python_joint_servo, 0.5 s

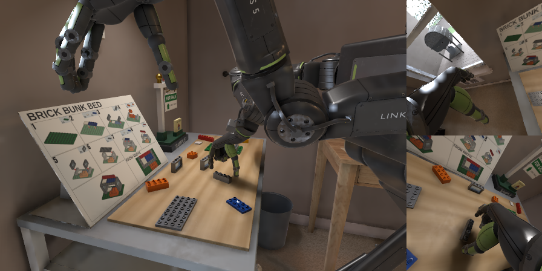R joints 88 46 -110 132 48 -101 135, 383 -217 48, -1 2 -100, 69 -72 -2, 56, tips 15 -2 124, 15 95 125, 6 44 74, -10 40 66, -21 40 59. L joints 75 -23 16 84 -31 -115 -13, 582 134 337, 0 0 -100, -100 0 0, 96, tips 15 12 123, 21 -106 124, 4 -106 125, -13 -107 122, -28 -104 102. Torso joints 346. Base. Camera 510 443 348, -9 -96 -27, -100 9 0
right.servo_j([1.530, 0.806, -1.921, 2.306, 0.845, -1.761, 2.364])
right.gripper.move(0.056)
right.move_thumb(0.015, -0.002, 0.124)
right.move_index(0.015, 0.095, 0.125)
right.move_middle(0.006, 0.044, 0.074)
right.move_ring(-0.010, 0.040, 0.066)
right.move_little(-0.021, 0.040, 0.059)
left.servo_j([1.305, -0.408, 0.275, 1.471, -0.546, -2.014, -0.234])
left.gripper.move(0.096)
left.move_thumb(0.015, 0.012, 0.123)
left.move_index(0.021, -0.106, 0.124)
left.move_middle(0.004, -0.106, 0.125)
left.move_ring(-0.013, -0.107, 0.122)
left.move_little(-0.028, -0.104, 0.102)
torso.move(0.346)
base.move(0.000, 0.000, 0.000)

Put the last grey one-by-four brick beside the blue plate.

right.servo_j([1.488, 0.795, -1.941, 2.269, 0.795, -1.733, 2.369])
right.gripper.move(0.035)
right.move_thumb(0.015, 0.013, 0.124)
right.move_index(0.015, 0.081, 0.125)
right.move_middle(0.006, 0.043, 0.074)
right.move_ring(-0.010, 0.040, 0.065)
right.move_little(-0.022, 0.040, 0.058)
left.servo_j([1.305, -0.408, 0.276, 1.470, -0.546, -2.013, -0.234])
